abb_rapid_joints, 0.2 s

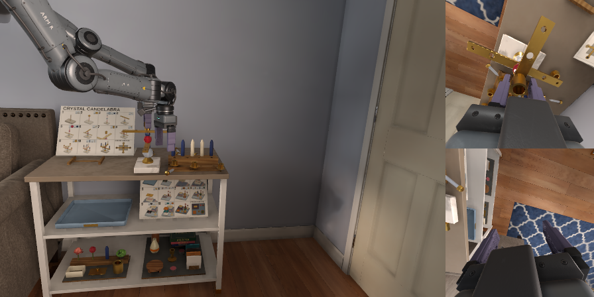R joints 25 -10 -21 60 -2 -86 26, 533 -33 949, 0 0 -100, 0 -100 0, 94. L joints 53 -3 31 24 58 -59 97, 611 332 963, 0 0 -100, 22 98 0, 40. Torso joints 659. Base. Camera 51 -1058 1225, 58 78 -24, 81 -59 5
T_ROB_R: MoveAbsJ [24.6,-9.9,-21.0,59.9,-2.5,-86.3,25.5], vmax, fine, tool0;
T_ROB_R: g_MoveTo 94.0;
T_ROB_L: MoveAbsJ [52.8,-3.5,30.6,24.1,57.6,-59.0,96.6], vmax, fine, tool0;
T_ROB_L: g_MoveTo 40.3;
Set_torso [659.2];
Set_base [0.0,0.0,0.0];

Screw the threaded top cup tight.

T_ROB_R: MoveAbsJ [24.6,-9.9,-20.9,59.9,-2.5,-86.3,25.5], vmax, fine, tool0;
T_ROB_L: MoveAbsJ [55.4,-3.3,36.7,20.9,59.6,-53.4,118.0], vmax, fine, tool0;
Set_base [0.1,-0.1,0.0];
